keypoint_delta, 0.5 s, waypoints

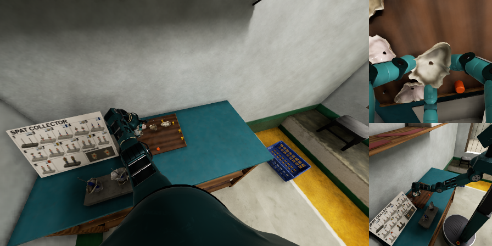R -316 667 480, -3 100 3, -48 2 -87, 41, tips 0 -29 152, 26 15 152, -24 14 152. Base. Camera 745, 0 77 64, 100 0 0

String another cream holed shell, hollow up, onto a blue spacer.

R448392353463498501526502515t500507498i493496498m508496497 B500500500
